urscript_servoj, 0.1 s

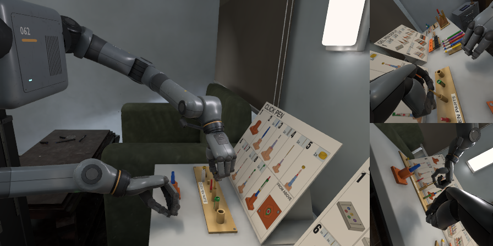R joints -26 10 -30 110 -34 -20 9, 469 -121 52, 56 -14 -82, 74 52 42, 0, tips 16 41 123, 24 52 124, 6 50 124, -13 51 121. L joints 56 36 -70 85 72 -41 -10, 604 -10 86, 0 -1 -100, -42 91 -1, 0, tips 17 -37 107, 24 -53 108, 6 -44 69, -13 -40 62. Torso joints 668. Base. Camera 503 -678 466, 0 95 -30, 100 1 3
servoj([-0.4535, 0.1817, -0.5221, 1.9275, -0.5855, -0.3467, 0.1516]) # right
rq_move(255) # right
set_thumb([0.016, 0.041, 0.123]) # right
set_index([0.024, 0.052, 0.124]) # right
set_middle([0.006, 0.050, 0.124]) # right
set_ring([-0.013, 0.051, 0.121]) # right
servoj([0.9695, 0.6295, -1.2217, 1.4785, 1.2591, -0.7235, -0.1718]) # left
rq_move(255) # left
set_thumb([0.017, -0.037, 0.107]) # left
set_index([0.024, -0.053, 0.108]) # left
set_middle([0.006, -0.044, 0.069]) # left
set_ring([-0.013, -0.040, 0.062]) # left
set_torso([0.668])
set_base([0.000, 0.000, 0.0000])

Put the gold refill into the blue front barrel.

servoj([-0.4537, 0.1824, -0.5225, 1.9291, -0.5852, -0.3478, 0.1516]) # right
set_thumb([0.017, 0.043, 0.123]) # right
set_index([0.024, 0.050, 0.124]) # right
set_middle([0.006, 0.050, 0.123]) # right
set_ring([-0.013, 0.052, 0.121]) # right
servoj([0.9984, 0.6611, -1.2207, 1.5237, 1.2720, -0.7436, -0.1422]) # left
set_thumb([0.018, -0.039, 0.106]) # left
set_index([0.024, -0.050, 0.107]) # left
set_middle([0.006, -0.044, 0.066]) # left
set_ring([-0.013, -0.040, 0.059]) # left
